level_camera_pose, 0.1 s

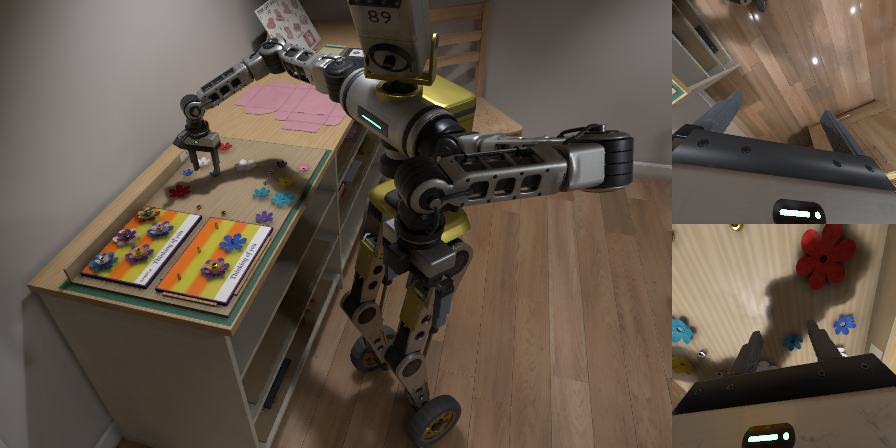R -449 875 1377, 0 100 -1, -96 0 28, 62. L 96 600 554, 0 100 0, 52 0 -86, 110. Base. Camera 949, -3 63 77, 100 4 0
R388719594500600499404500528062 L524650389500600500552500414110 B500500500

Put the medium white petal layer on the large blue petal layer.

R383719607500600500406500535062
